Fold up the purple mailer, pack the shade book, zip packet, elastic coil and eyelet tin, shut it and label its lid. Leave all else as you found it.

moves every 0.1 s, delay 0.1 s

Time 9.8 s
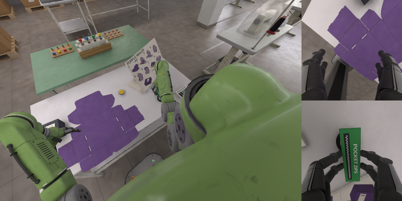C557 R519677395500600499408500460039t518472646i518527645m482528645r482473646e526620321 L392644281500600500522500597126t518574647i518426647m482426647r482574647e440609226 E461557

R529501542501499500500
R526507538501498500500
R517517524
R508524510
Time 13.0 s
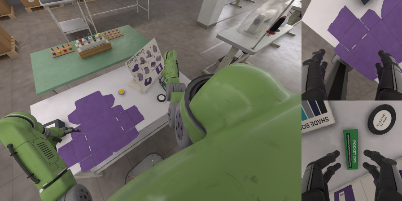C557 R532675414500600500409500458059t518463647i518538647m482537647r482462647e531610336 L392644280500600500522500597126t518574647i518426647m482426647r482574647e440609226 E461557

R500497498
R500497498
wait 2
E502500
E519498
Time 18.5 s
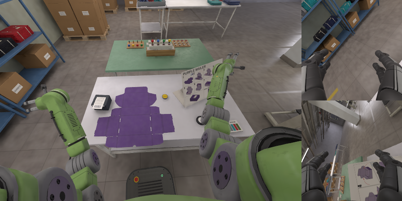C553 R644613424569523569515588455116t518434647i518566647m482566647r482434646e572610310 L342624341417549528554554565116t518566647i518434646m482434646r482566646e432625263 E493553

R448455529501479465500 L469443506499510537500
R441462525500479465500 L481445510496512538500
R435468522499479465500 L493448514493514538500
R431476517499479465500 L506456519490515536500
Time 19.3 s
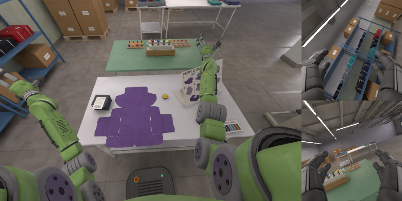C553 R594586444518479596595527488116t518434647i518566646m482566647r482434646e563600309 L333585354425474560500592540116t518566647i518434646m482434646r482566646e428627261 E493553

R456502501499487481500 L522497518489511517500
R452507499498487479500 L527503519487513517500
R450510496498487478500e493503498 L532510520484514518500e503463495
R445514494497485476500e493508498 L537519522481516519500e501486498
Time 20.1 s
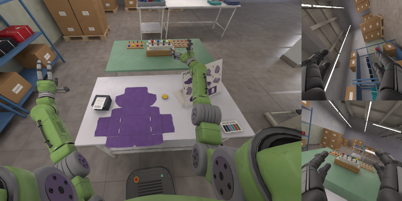C553 R547598441466493594587460529116t518434647i518566646m482566647r482434646e556600306 L361597374472485595456590502116t518566647i518434646m482434646r482566646e431608257 E493553

R447546472495480468500 L541559502470518515500
R453548469494480468500 L538559495470517513500
R461551466494481469500 L535559488471516512500
R468553463494481469500 L532556482472516511500
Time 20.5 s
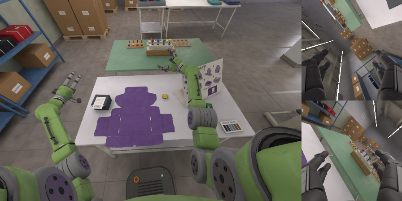C553 R523617430444521580548430552116t518434647i518566646m482566647r482434646e551601303 L379622376497523597435574480116t518566647i518434646m482434646r482566646e432606256 E493553

R475553461493481469500 L529555476472515510500
R483552460493481469500 L526552472472514509500
R490550459493482469500 L523548467472514509500
R497548458492483469500 L521544462472514509500
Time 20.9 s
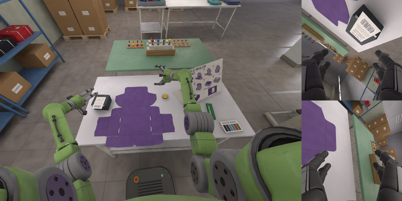C553 R512640414442554561498424565116t518434647i518566646m482566647r482434646e547602298 L392647366510560579420552470116t518566647i518434646m482434646r482566646e434605256 E493553

R504544458492484470500e491506490 L519539459472514509500
R510539458492484471500e492507489 L516534456473513509500
R515534460492485471500 L513530453473513510500
R519529460492486472500 L510524452474513510500
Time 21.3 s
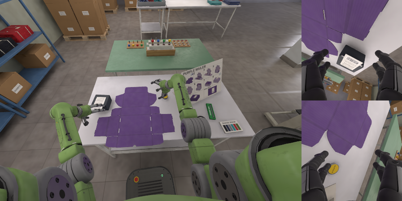C553 R513661396460582542451442566116t518434647i518566646m482566647r482434646e544606292 L400667348512587547408528471116t518566647i518434646m482434646r482566646e437605255 E493553

R523524461491487472500 L507519452474513510500
R527519462491488472500 L503512453475513511500
R529514463491489473500 L500507454476514511500
R531509464491489473500 L497502456477514512500
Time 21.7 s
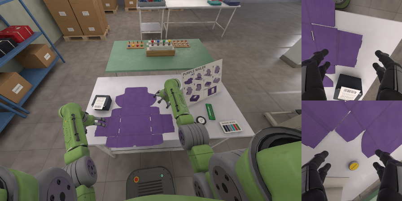C553 R525674377494597524420481556116t518434647i518566646m482566647r482434646e541608285 L402677324501600506401501486116t518566647i518434646m482434646r482566646e440607253 E493553

R533503465491490473500 L493498459477513513500
R527500472493492477500 L492496468482510511500
R515499486496496488500 L496496484490506506500
R504500496498499496500 L499498495
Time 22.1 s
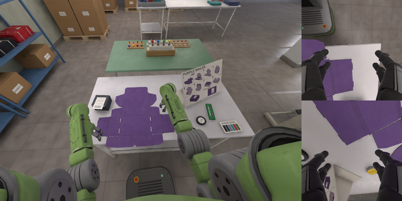C553 R537675365523596516412513546116t518434647i518566646m482566647r482434646e540608280 L399676309484597481401485503116t518566647i518434646m482434646r482566646e442608252 E493553

R501500499
hold
R501505497e500499501 L502505498e500508499
R503517495 L503517496
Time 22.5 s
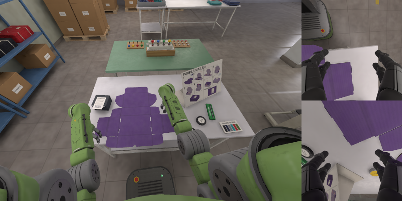C553 R538675364526595515412517545116t518434647i518566646m482566647r482434646e540608280 L399676308482596478402483506116t518566647i518434646m482434646r482566646e442608252 E493553

R503523494 L503523495
R502521496500501500500 L502521497
R501516498 L501516499
R501511500 L500511500
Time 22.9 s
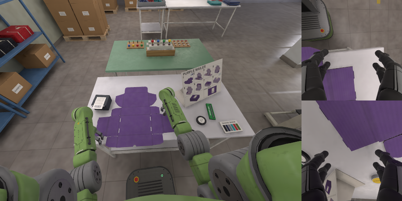C553 R539683363526596514413517545116t518434647i518566646m482566647r482434646e540610280 L400683307483596478402483506116t518566647i518434646m482434646r482566646e442612251 E493553

R500507500 L500508499
R500505499 L501506499
R500504499 L501506498
hold
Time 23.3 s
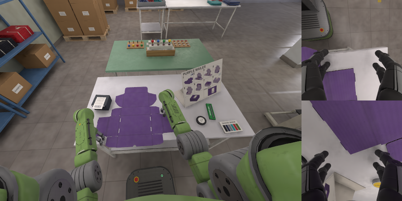C553 R539686363526596514413517546116t518434647i518566646m482566647r482434646e540611281 L399687308483596479401484506116t518566647i518434646m482434646r482566646e442613252 E493553

R500504499
Lm500500501
hold
R499502497 L503504501
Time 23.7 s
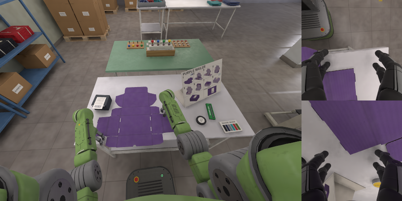C553 R539687364525596515412516546115t518434647i518565646m482566647r482434646e540611281 L399687308484596479401485506116t518566647i518434646m482434646r482566646e442613253 E493553

R495499493500499498500 L507501505499501502500e502505501
R493497491499498498500e499501494 L509500508500502502500e502508502
R494498492499498499500e499497495 L507500508500502502500
Re499497498 L507501507500502502500
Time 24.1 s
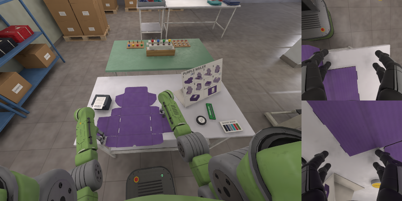C553 R537685361526596515412517545116t518434647i518566646m482566647r482434646e539611278 L401686310484596479401485508116t518566647i518434646m482435647r482566646e442614253 E493553

R501499500 L508501505
R505499505500501500500 L510501505500502501500m500498500
R508499509500502500500 L512501507500503501500
R510500512500502500500 L515501510500504501500
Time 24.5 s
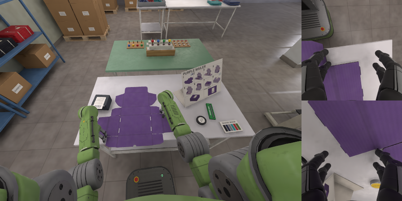C553 R537685362526596515412517544116t518434647i518566646m482566647r482434646e539610279 L404686313482596480402484511116t518566647i518434646m482436647r482566646e443614254 E493553

R513500515500503500500 L518502512500505501500m500495499
R515499516500503500500 L520502513500505500500
R515499517501503500500 L521502513500505500500m500494498
R514499516 L520501512500504501500
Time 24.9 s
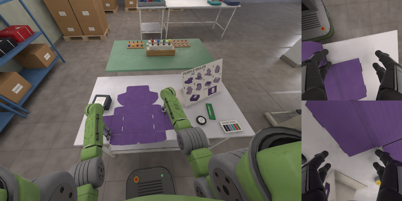C553 R543685368526596513414517548116t518434647i518566646m482566647r482434646e540610285 L411686318481596481403484518116t518566647i518434646m482437648r482566646e444614256 E493553

R513499513500502500500 L518501510500504501500m500494498
R510499510500502500500 L515501508500503500500m500495498
R507499508 L511501506500502500500
R505499505501501500500e501504505 L507500503m500496499e501499503
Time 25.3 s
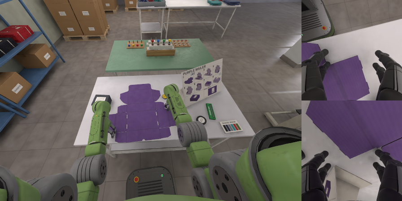C553 R548685374527596512415517551116t518434647i518566646m482566647r482434646e541609291 L418686322479596482404484524116t518566647i518434646m482433646r482566646e445614259 E493553

R504498503 L502499500
R503496502 L499497496m500498500
R503491504 L497493494
R503486503500501500500e501498504 L496487493500499500500m500502501e500499495
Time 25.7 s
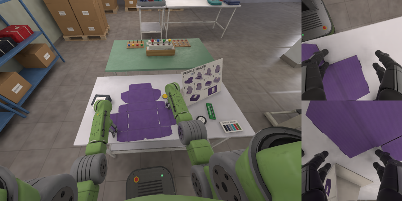C553 R550684376527596513416517551116t518434647i518566646m482566647r482434646e542609293 L419685322479596482404484525116t518566647i518434646m482430646r482566646e445613258 E493553

R503479502 L497478495m500503501e500499496
R502479501 L499479497m500503501e500499498
R501487500 L499488499
hold
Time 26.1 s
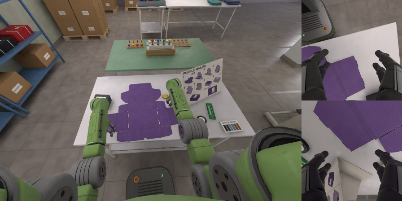C553 R551676377527596513416517552116t518434647i518566646m482566647r482434646e542607293 L418677321479596482404484524116t518566647i518434646m482433646r482566646e445612256 E493553

Lm500501500
hold
L501499499
hold
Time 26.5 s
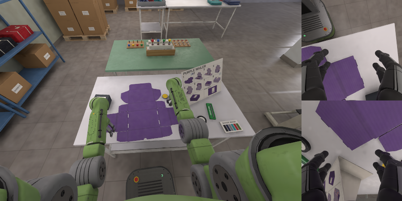C553 R551676377527596512416517552116t518434647i518566646m482566647r482434646e542606293 L418677321479596482404484524116t518566647i518434646m482434647r482566646e445612257 E493553

R501500499
hold
hold
hold
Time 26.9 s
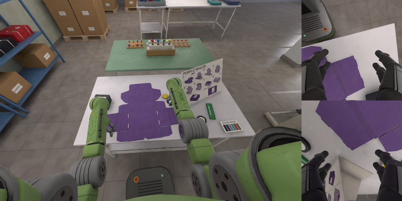C553 R551676377527596512416517552116t518434647i518566646m482566647r482434646e542606293 L418677321479596482404484524116t518566647i518434646m482434647r482566646e445612257 E493553

R492498500497494503500t500506500i500494500m500495500r500506500 L517500509503497499500t500495500i500506500m500505500r500494500
R483496502494487507500t500512500i500489500m500490500r500511500e499498509 L536500519507493497500t500490500i500511500m500511500r500489500
R480497504493484509500t500512500i500488500m500488500r500513500 L547500525508492497500t500489500i500512500m500512500r500488500
R480500505493482511500t500508500i500488500m500489500r500513500 L551500527508491496500t500492500i500512500m500512500r500488500
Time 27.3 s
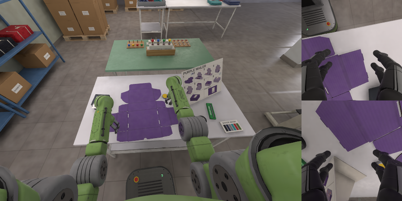C553 R546675378519598510410514541100t518443647i518559646m482559647r482442646e542605295 L428677327482598487403485516101t518559647i518442646m482441647r482558646e446611258 E493553

R479502508493481512500t500504500i500487500m500488500r500513500 L556501529508490494500t500495500i500511500m500511500r500489500
R478504509494480513500t500503500i500487496m500488497r500513495 L558502528507490493500t500496500i500505500m500505500r500494500
R479505510496480513500t500505500i500488491m500488493r500513490 L557501527507490493500t500494500i500504500m500504500r500496500
R481507510497481513500t500507500i500487485m500488487r500512485 L555501525506490493500t500501500i500506500m500505500r500495500
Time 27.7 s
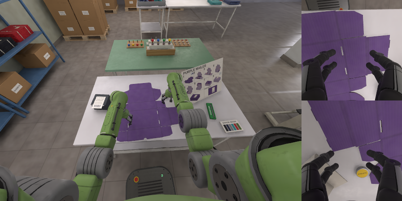C553 R536676381500600503401500512077t518449647i518543644m482544645r482459644e542602302 L452677339491599495400491501083t518552647i518452646m482452647r482548646e450610265 E493553

R484508511498483512500t500509496i500496493m500492489r500504493 L550501522504491493500t500489500i500523498m500523498r500477498
R487508511499486511500t500509492i500496493r500503494 L543501518503492494500t500498500i500500501m500501500r500500501
R492506506500492506500t500509489m500498495 L526500511503495496500t500494500i500504500m500504500r500496500
R497501501501497502500t500506492 L509499503t500502500i500489501m500489501r500511501
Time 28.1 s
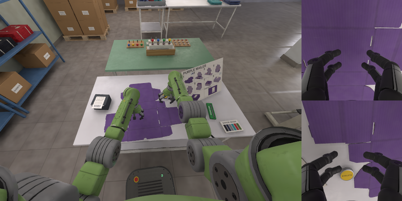C553 R529680386484599497402483489057t518460641i518533633m482533633r482467633e543600311 L472678348499600499401499488067t518545647i518462647m482463646r482538647e456608273 E493553

Rt500504495m500499498 Lm500493500r500507500
Rt500503496
Rt500503498i500498500m500498500r500501500
Rt500503501i500493498m500493498r500506498 L500500500
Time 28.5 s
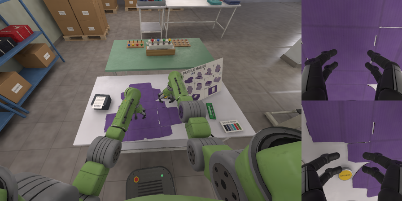C553 R529680386483599498402483487049t518467633i518532631m482532630r482468631e543601312 L473678349500600500401500487075t518546647i518455647m482455647r482545647e457608273 E493553

R498504499t500501498i500500499m500500501r500499500 L500504500
R495511498t500500498i500502500m500502500r500498500 L499511499
R492516497m500504501 L499515498
R491518497t500500499 L499517498
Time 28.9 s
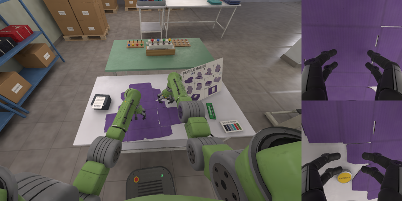C553 R528684386483599498402483488047t518468631i518531630m482531631r482469631e543601312 L473681349500600500401500487076t518546647i518455647m482454647r482546647e456609273 E493553

R493516497 L499515498
R495511498 L499511499
R498508498 L500508499
R499505499 L500506499
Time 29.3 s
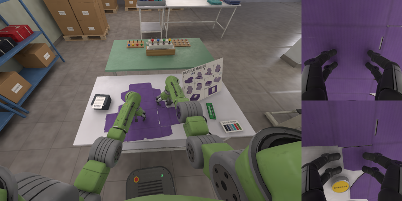C553 R525690386483599498402483488047t518468631i518532630m482532631r482468631e541604313 L473687349500600500401500487076t518546647i518455647m482454647r482546647e457612274 E493553

R499503499 L500506498i500499500
L499506498
Li500498500r500499500
hold
hold
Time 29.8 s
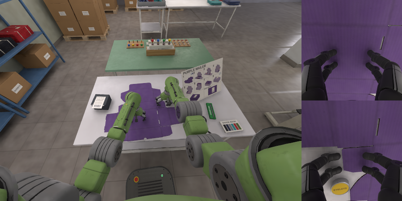C553 R525691386483599498402483488047t518468630i518532630m482532631r482468630e541604315 L473688349500600501401500487075t518546647i518455646m482454647r482546646e456612275 E493553

R495501499t500499500 L500510498
R491501498 L500513498t500500499
R490501498 L499514498
R491501499 Li500497501r500498501
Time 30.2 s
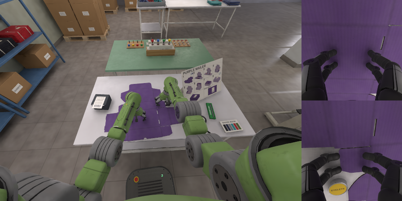C553 R523691387483599499402483488050t518466631i518532630m482532631r482466631e540604315 L473688350500600501401500487076t518547646i518455646m482455646r482547646e456612276 E493553

R493498499t500503500r500503500
R494494499t500505500r500505500
R494491500500500503500t500507499r500506499 Lt500499501i500496502m500498501r500497502
R494489500501500505500t500508499r500507499e501498498 Lr500496502e500509500
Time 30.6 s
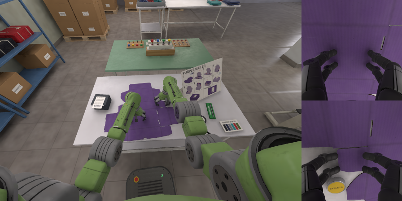C553 R521689386483599498402483487053t518462632i518532630m482532631r482463632e539604315 L473688350500600501401500487075t518547646i518455646m482455646r482548646e456612276 E493553

R494487499502500507500t500509498r500508498 Li500495502
R493485499502500510500t500510498r500509498
R491484499502500514500t500510498r500509497 Lt500499500m500497501
R490483498502500516500t500511498r500503499 Lr500495501
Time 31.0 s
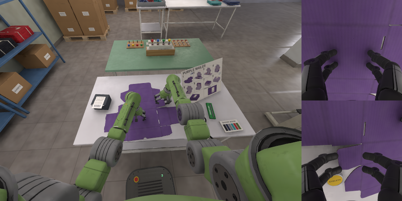C553 R520682386472596501405473486053t518463632i518532630m482532631r482470630e541603312 L473688351500600501401500487075t519546647i518456646m482455647r482548646e456613276 E493553

R488484498502499518500t500512498r500498500 Li500494501m500497500
R485485498500499518500t500512499r500496501 Lm500496500r500494501
R482487497499499516500t500510500 Li500493501
R480490497498499513500 Lr500494501
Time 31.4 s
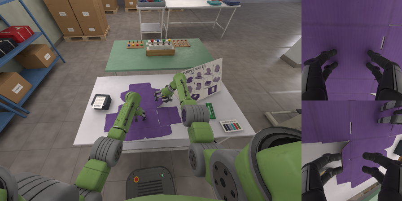C553 R516674386451587503414452484042t518474629i518532630m482532631r482469630e546603310 L473688351500600501401501487075t519546647i518455646m482454647r482547646e456613276 E493553

R478493497499500510500t500499502
R477495497t500496503
R476499497500500499500t500494503 Lr500495502
R475504498501501493500t500492503 Li500494502
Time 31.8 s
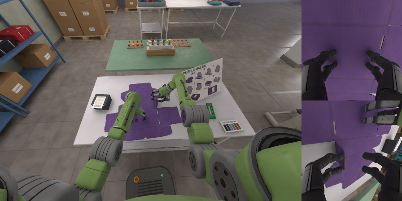C553 R507670384442582502419443483039t518476629i518532630m482532631r482468630e546602309 L473688351500600501401500487075t519545647i518454646m482453647r482546646e456613276 E493553

R471510498502502488500t500493502 Lt500501500
R469513498502502484500t500495501
R470517498502502482500 Lm500501500r500494501
R473520498502502482500 Lm500502500
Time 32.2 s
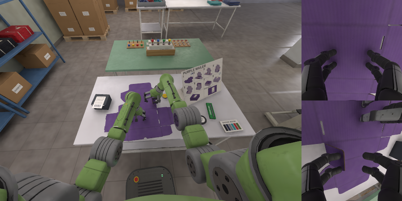C553 R496675383459591504410460484048t518468632i518532630m482532631r482468630e537603307 L473687351500600501401501487075t519546647i518454647m482452647r482546647e456613276 E493553

R478521499502502485500
R484520499502501488500 Li500494501
R490517500502501491500
R494513500501501494500 Lr500495501
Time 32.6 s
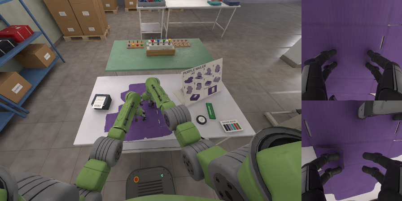C553 R488683382480598507403481485049t518467632i518532630m482532631r482468630e527603308 L473687351500600501401501487076t519546647i518454647m482453647r482546647e457613276 E493553

R497507501
hold
Rt501501500
hold
Rt500501501
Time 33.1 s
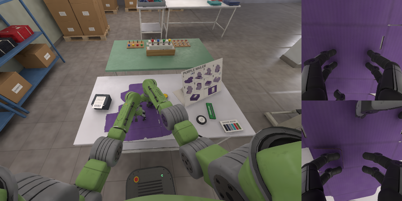C553 R487685382483598508402484486049t519467632i518532630m482532631r482468630e524604308 L473687351501600501401501487076t519546647i518454647m482453647r482546647e457613276 E493553

Rt500501501
R500502501 Li500494500
R500503503
R501503503 Li500495500
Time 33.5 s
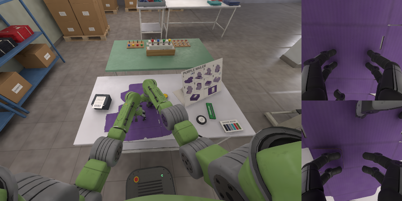C553 R487686382483598508402484486048t519468633i518532630m482532631r482468630e524604308 L473688351500600501401501487076t519546647i518454647m482453647r482546646e457613276 E493553

Lr500496501
Rt499499500 Li500495501m500501500
hold
R501498501500500499500
R510484502499500497500 L501515497
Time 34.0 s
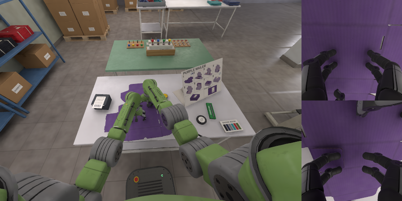C553 R487686383483598508402484486048t518468633i518532630m482532631r482468630e524604309 L473688351500600501401500487076t519546647i518454646m482454647r482546646e457613276 E493553

R520469501497500496500t500499500
R531464497497500497500 L501516497
R539467490497501498500t500500498
R547481478496500499500 Lm500501500
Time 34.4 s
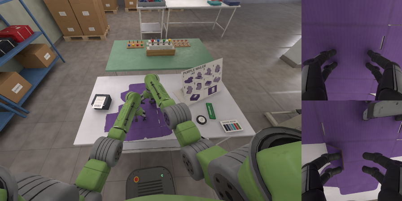C553 R497673381488599506402489486049t518467633i518532630m482532631r482468630e530599305 L473688351500600501401500487076t519546647i518454646m482454647r482546646e457613276 E493553

R551495468494500501500
R547506460493500501500 Lr500495502
R540511457493500501500 L500516497i500494502
R530516455492500500500 Lr500494502
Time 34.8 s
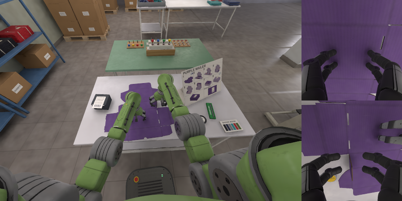C553 R514671369487599501402487488048t518468631i518532630m482532631r482468630e538601294 L473688351500600501401500487076t519546647i518454646m482454646r482547646e456613276 E493553

R523519454492499500500
R519521454493499499500
R518521454493500499500 Lm500499500
R518521454493500500500
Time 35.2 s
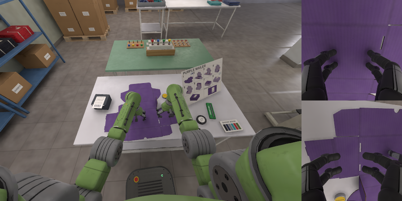C553 R526678349486599492402486488048t518468631i518532630m482532631r482468630e543604279 L473688351500600501401500487076t519546647i518454646m482455646r482547647e456613276 E493553

R517521456494500500500
R511523467501500501500
R505523481508500503500 Lr500494501
R500519491509500503500 Li500493501
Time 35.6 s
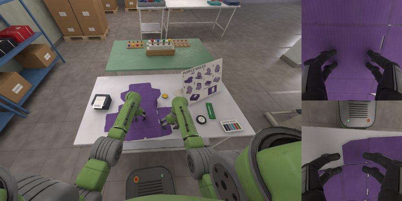C553 R532686331486598488402484489048t518468631i518532630m482532631r482468630e545609264 L473688351500600501401500487076t519546647i518454647m482454646r482547647e456613277 E493553

R497512497506500501500
R494506499503500500500
R491504499
R490503500
